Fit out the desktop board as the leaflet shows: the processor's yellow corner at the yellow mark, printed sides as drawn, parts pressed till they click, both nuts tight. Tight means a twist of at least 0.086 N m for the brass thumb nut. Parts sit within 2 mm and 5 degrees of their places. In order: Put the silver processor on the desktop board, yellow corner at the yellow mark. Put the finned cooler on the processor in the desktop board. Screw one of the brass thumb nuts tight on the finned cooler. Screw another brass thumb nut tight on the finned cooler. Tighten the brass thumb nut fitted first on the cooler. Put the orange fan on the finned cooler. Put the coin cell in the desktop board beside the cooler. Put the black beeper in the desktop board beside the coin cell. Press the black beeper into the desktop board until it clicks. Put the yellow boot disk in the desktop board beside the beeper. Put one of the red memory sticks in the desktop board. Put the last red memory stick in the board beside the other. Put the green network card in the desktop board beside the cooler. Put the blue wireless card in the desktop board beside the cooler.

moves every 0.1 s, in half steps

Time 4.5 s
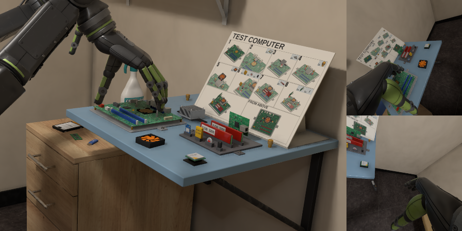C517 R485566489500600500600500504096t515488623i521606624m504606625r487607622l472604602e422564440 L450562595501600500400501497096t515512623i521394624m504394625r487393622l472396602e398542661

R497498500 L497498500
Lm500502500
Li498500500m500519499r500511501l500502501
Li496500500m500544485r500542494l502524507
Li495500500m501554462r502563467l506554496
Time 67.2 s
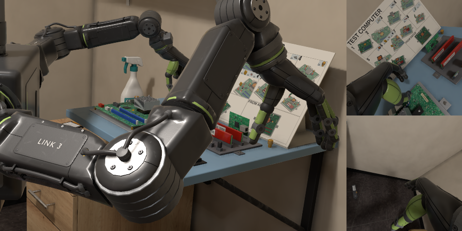C517 R553566449500600500599500514096t515488623i521606624m504606625r487607622l472604602e496564394 L514593628500600500407500463032t515477624i524429625m507429625r490460566l479461559e417563624

L592496439502520499500e579472488
L592496439499520498500
L592494439500518497500
L592498439502518499500
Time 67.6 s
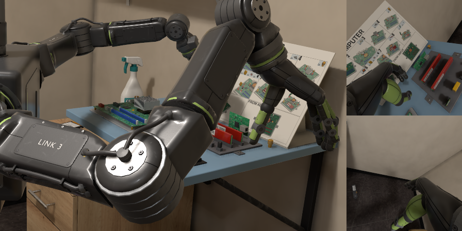C517 R553566449500600500599500514096t515488623i521606624m504606625r487607622l472604602e496564394 L534593615500600500403500477032t515477624i524429625m507429625r490460566l479461559e436558621

L592498439500520500500
L592498439499520498500
L590496440500518497500
L592498439500518497500e587492440
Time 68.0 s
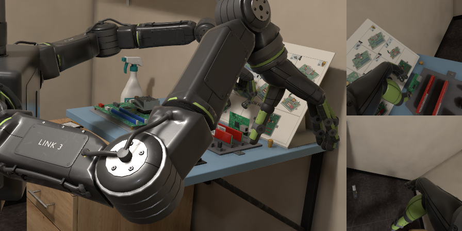C517 R553566449500600500599500514096t515488623i521606624m504606625r487607622l472604602e496564394 L555593602499600500400499492032t515477624i524429625m507429625r490460566l479461559e456556611

L590504440500520497500
L587514442502520499500
L568540454502518499500
L546560468500516497500
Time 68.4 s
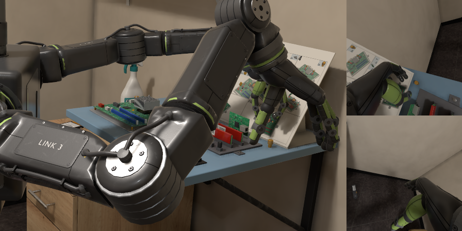C517 R553566449500600500599500514096t515488623i521606624m504606625r487607622l472604602e496564394 L573597590499600500400499507032t515477624i524429625m507429625r490460566l479461559e474558595

L523554488500510497500
L506534498502506499500
L497518500
L497508500
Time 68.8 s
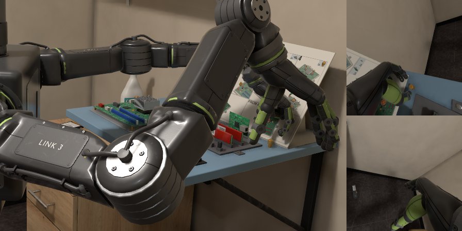C517 R553566449500600500599500514096t515488623i521606624m504606625r487607622l472604602e496564394 L577606588500600501401500512032t515477624i524429625m507429625r490460566l479461559e477563592

hold
hold
L497498500
hold
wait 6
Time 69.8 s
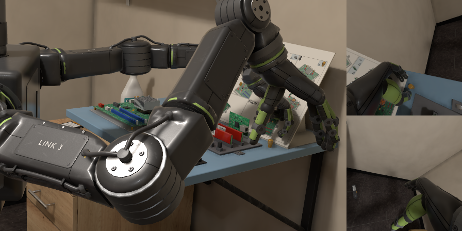C517 R553566449500600500599500514096t515488623i521606624m504606625r487607622l472604602e496564394 L577607588500600501401500512032t515477624i524429625m507429625r490460566l479461559e477563592

L494498499
hold
hold
hold
L496504498t500496500i500503500m500504500
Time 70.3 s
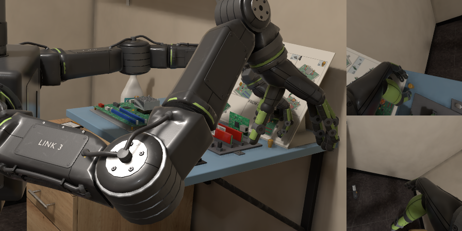C517 R553566449500600500599500514096t515488623i521606624m504606625r487607622l472604602e496564394 L576607588500600501401500512032t515477624i524429625m507429625r490460566l479461559e477563593

L495512496
L496520498t500496500i500503500m500504500
L497522500497500500500t500497500i500503500m500504500
L497518500t500497500i500503500m500504500
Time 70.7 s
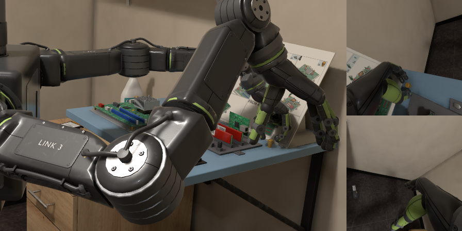C517 R553566449500600500599500514096t515488623i521606624m504606625r487607622l472604602e496564394 L576611588500600500401500512023t515472624i524433625m506435625r490460566l479461559e476566594

L497510500500500500500i500503500m500505500
Lt500497500i500503500m500505500
Li500503500m500505500
Lt500497500i500503500m500505500
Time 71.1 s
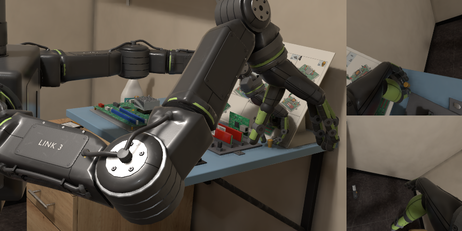C517 R553566449500600500599500514096t515488623i521606624m504606625r487607622l472604602e496564394 L576613588500600500401500512015t515469624i524437625m507441625r490460566l479461559e476566594

Lt500497500i500503500m500505500
Lt500497500i500503500m500505500
Lt499501501i500504501m499500500
Lt500498499i499500500m500501499
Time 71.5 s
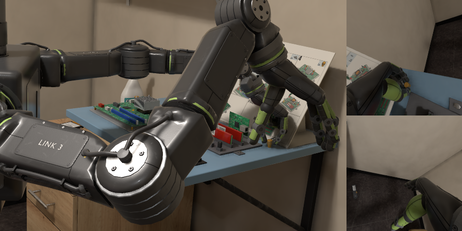C517 R553566449500600500599500514096t515488623i521606624m504606625r487607622l472604602e496564394 L576613588500600500401500512010t516467625i524440625m506445626r490460566l479461559e476566594

Lt500496498m500502498r500500497l500499498
Lm500502499l501500497
Lt500496499i500502499m500502499r500500497l501500497
Lt500495499i500503499m500503499r500500497l501499498
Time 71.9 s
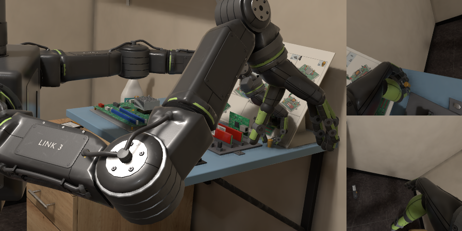C517 R553566449500600500599500514096t515488623i521606624m504606625r487607622l472604602e496564394 L576613588500600500401500512008t516465623i523439625m506445625r490460563l479461557e476566594

Ll500500498
Lr500500497l500500498
Lt500495499i500503499m499504499l500500498
Lr500499497l501499498
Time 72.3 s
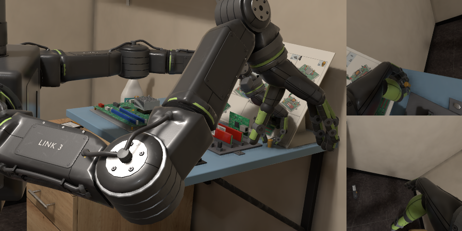C517 R553566449500600500599500514096t515488623i521606624m504606625r487607622l472604602e496564394 L576613588500600500401500512007t516465624i524440625m506446625r490460559l479460554e476566594

Lt500494498i499504499m500504498l500499498
Lr500499498
Ll500499499
L497494500t499494499r500499499l500499499
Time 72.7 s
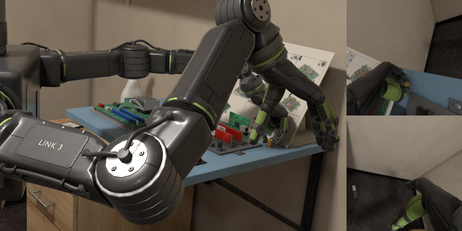C517 R553566449500600500599500514096t515488623i521606624m504606625r487607622l472604602e496564394 L576613588500600500401500512006t516465623i523440625m506447624r490459557l478459552e476566594

L497488500
L497472500500496500500
L497456500500488500500t500492498i500505499r499499499e494470499
L486430505500476500500m499503499
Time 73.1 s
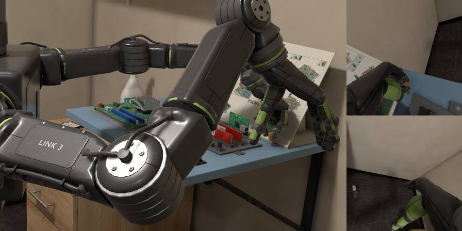C517 R553566449500600500599500514096t515488623i521606624m504606625r487607622l472604602e496564394 L575606588500600500400500506006t516465624i524440625m506447624r490458556l478458551e476563594

L470410513500468500500m499504499
L440424527500464500500t500491497i499505498m500505498
L416454541500464500500t500491497i498506498m500505498
L404480549500464500500t500490497i498507498
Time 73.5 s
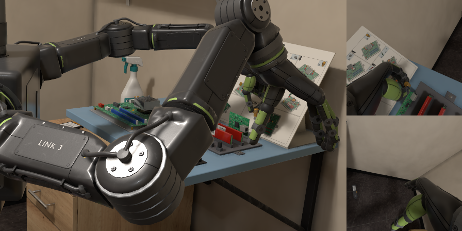C517 R553566449500600500599500514096t515488623i521606624m504606625r487607622l472604602e496564394 L561592595501600500402501479004t515464624i524440625m506449624r490457556l478458551e465554604

L400494550500464500500e419490558
L399498548500464503500e416494551
L399498548500464503500
L399500548500464503500
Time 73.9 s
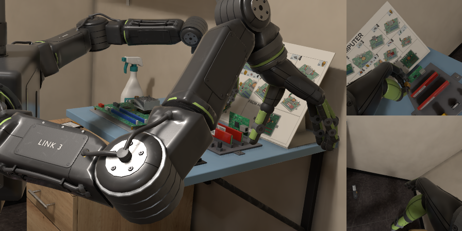C517 R553566449500600500599500514096t515488623i521606624m504606625r487607622l472604602e496564394 L540592606501600500412501453004t515464624i524441625m506449624r490457556l478458551e446553616

L397500550500464503500
L397498550500464503500
L397498550500464503500
L399498548500464503500
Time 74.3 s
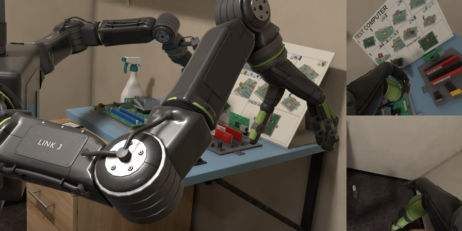C517 R553566449500600500599500514096t515488623i521606624m504606625r487607622l472604602e496564394 L518592617501600500428500431004t515464624i524441625m506449624r490457556l478458551e429558622

L400500547501464502500
L400510547501464502500
L408522544500464503500
L436532531500472503500
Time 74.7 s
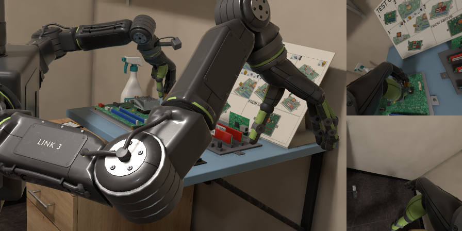C517 R553566449500600500599500514096t515488623i521606624m504606625r487607622l472604602e496564394 L498596627501600500449501414004t515464624i524441625m506449624r490457556l478458551e413564624

L466534515500482503500
L488526504501490502500t501492498i499506498m500502500
L497514500t501494498m500501500
hold
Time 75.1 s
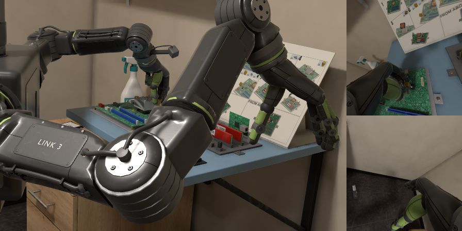C517 R553566449500600500599500514096t515488623i521606624m504606625r487607622l472604602e496564394 L495601628501600500454501411005t515464624i524441625m506448625r490457556l478458551e409566624

L499498498i499505498
hold
hold
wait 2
L500496497
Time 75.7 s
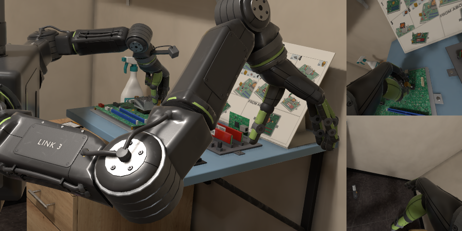C517 R553566449500600500599500514096t515488623i521606624m504606625r487607622l472604602e496564394 L495601628500600500454500411005t515464624i524440625m506448625r490457556l478458551e409566624

hold
hold
hold
L499500498
L496504498
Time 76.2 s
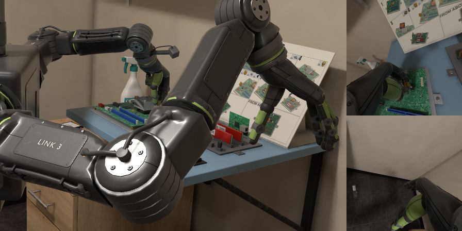C517 R553566449500600500599500514096t515488623i521606624m504606625r487607622l472604602e496564394 L495601628500600500454500411005t515464624i524440625m506448625r490457556l478458551e410566624

L496504498
L497504500
L497504500
L497506500
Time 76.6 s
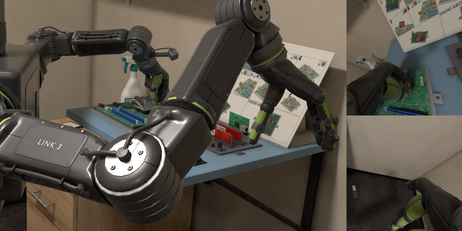C517 R553566449500600500599500514096t515488623i521606624m504606625r487607622l472604602e496564394 L495603628500600500454501411005t515464624i524440625m506448625r490457556l478458551e409566624

L499506498
L499504498
L498504497
L498504497
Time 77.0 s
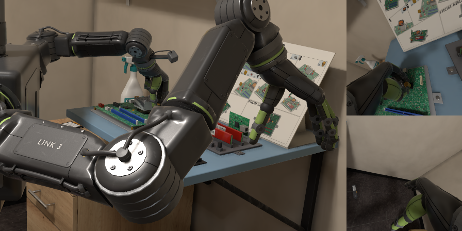C517 R553566449500600500599500514096t515488623i521606624m504606625r487607622l472604602e496564394 L495604628500600500454500411005t515464624i524440625m506448625r490457556l478458551e409567624

L499502498
hold
hold
L502498496500522500500t501492498i498507498m500503498
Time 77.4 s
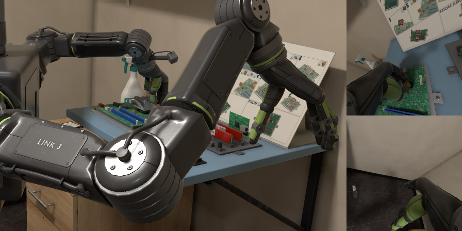C517 R553566449500600500599500514096t515488623i521606624m504606625r487607622l472604602e496564394 L495605628500600500452500412005t515464624i524440625m506448625r490457556l478458551e409567624

L505498496498550501500t501491498
L504498495498576501500t501490497i498508498m500504498
L504498495499594498500t501488496i499509497e450526490
L502498493499600498500
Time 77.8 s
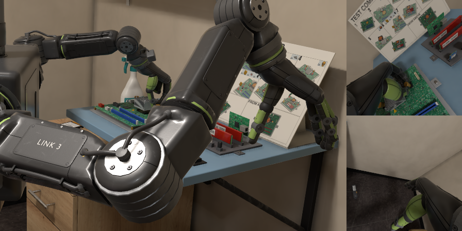C517 R553566449500600500599500514096t515488623i521606624m504606625r487607622l472604602e496564394 L495605628499600500412499453004t515464624i524441625m506449624r490457556l478458551e400570623

L502498493499598498500t502487496m500505498
L502498493499596498500
L501498492499596498500
L501498492498580497500
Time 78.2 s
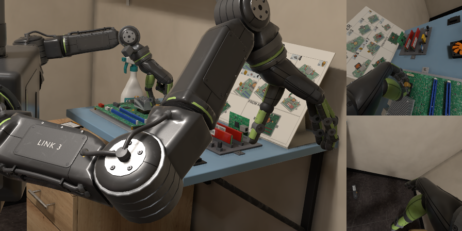C517 R553566449500600500599500514096t515488623i521606624m504606625r487607622l472604602e496564394 L495605629499600501402499521004t514464624i524442625m506449625r490457556l478458551e399571623

L500496490498544497500
L498496491499516498500
hold
hold
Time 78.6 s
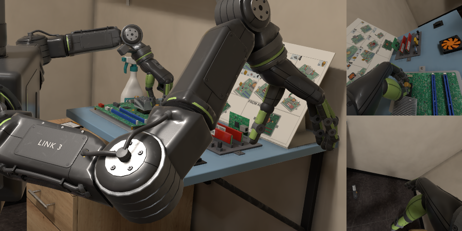C517 R553566449500600500599500514096t515488623i521606624m504606625r487607622l472604602e496564394 L495605629501600500406501533004t514464624i524442625m506449625r490457556l478458551e401570623

L499498488500498503500t502492498i499505499m500502499
L499498486500492503500t500499500i500501500m500501500
L498498487500472503500t500502500i500498500m500498500
L496498485500448503500t500503500i500496500m500496500
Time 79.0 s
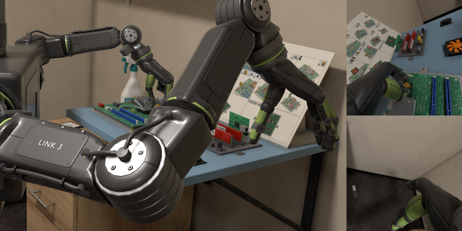C517 R553566449500600500599500514096t515488623i521606624m504606625r487607622l472604602e496564394 L496605628499600500402499518007t514467625i524441625m506448625r490457556l478458551e400570623

L496498488498426501500t501506500i500492500m500488500r500501501l500501501
L496498488500412500500t502506499i500494500m500486500r501503503l500501504
L497498492501406502500t501503500i500498500m501488500r500502506l500501503
L499498498500408500500l501501505
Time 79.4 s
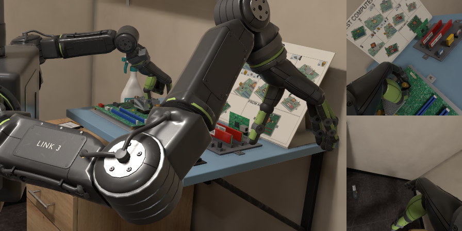C517 R553566449500600500599500514096t515488623i521606624m504606625r487607622l472604602e496564394 L495605627499600499411499455024t515472624i524435625m506433625r490460561l478460554e398570623

L498498507502440499500t500499500m500500501r500500503l501501504
L490498510502476499500m500503500r500500502l501501504
L480498500r500500502l500500502
L474498485m500502500r500500502
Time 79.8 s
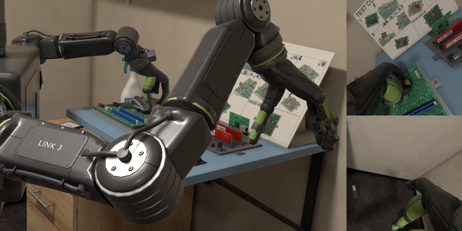C517 R553566449500600500599500514096t515488623i521606624m504606625r487607622l472604602e496564394 L493605628501600499421500439023t515471624i525431626m506434625r490460564l478461559e398570623

L484498479i499502500r500500502l500500501
L497498480i498507499r500500502
L506500481i498511498
L508500477i498513497
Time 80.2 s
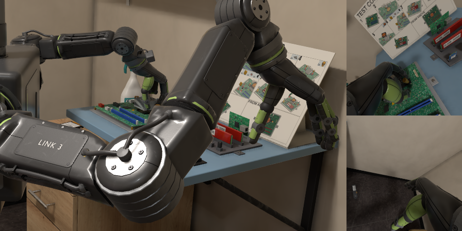C517 R553566449500600500599500514096t515488623i521606624m504606625r487607622l472604602e496564394 L492605626500600500422500438025t515471624i525428627m505433626r490460566l478461560e397570623

L511498472i498513497
L514498472i498513497m501504499
L524500485i498511497
L529500508i500500501m501513496
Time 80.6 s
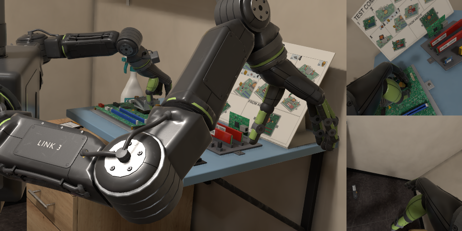C517 R553566449500600500599500514096t515488623i521606624m504606625r487607622l472604602e496564394 L497605623500600499421500439019t515471624i523442623m506433626r490460566l478461560e401569623

L509498528i501495502m501511497
L481500534i501494501m501502499
L465498514500500500500i500496500m500498501
L463496488i500498500m500496501e470514493
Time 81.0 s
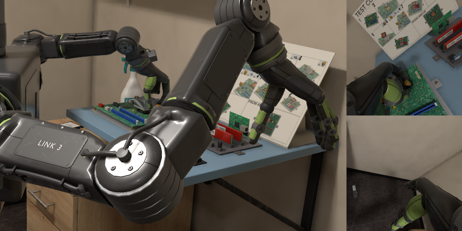C517 R553566449500600500599500514096t515488623i521606624m504606625r487607622l472604602e496564394 L493605628500600499421499439021t515471624i524432626m507437625r490460566l478461560e399569623

L479496476e486512495
L496500478i499507499
L506500478i499512498
L509500476i498513498
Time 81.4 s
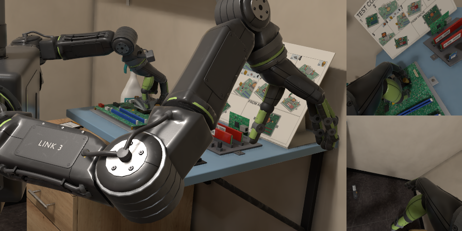C517 R553566449500600500599500514096t515488623i521606624m504606625r487607622l472604602e496564394 L492605626500600500422500438026t515471624i525428626m506432626r490460566l478461560e398571623

L511500472i498514498m500503500
L514500472i498513497
L522500486i498510497m501510498
L527500510i500498500m501514496
